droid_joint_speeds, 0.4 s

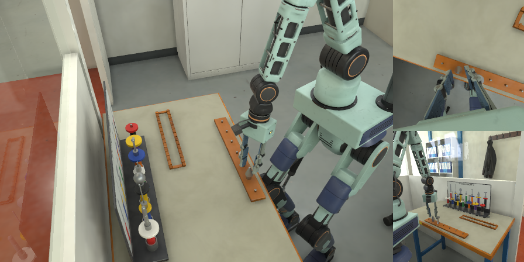R joints 5 21 -1 142 19 10 -39, 364 -21 80, 14 3 -99, 25 -97 0, 37. Torso joints 335. Base. Camera 922 559 946, -39 -63 -67, -83 56 -4

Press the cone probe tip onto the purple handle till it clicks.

[0.17, 0.27, 0.19, -0.01, 0.05, -0.27, -0.07, 0.73, 0.000, 0.000, 0.000, 0.000]
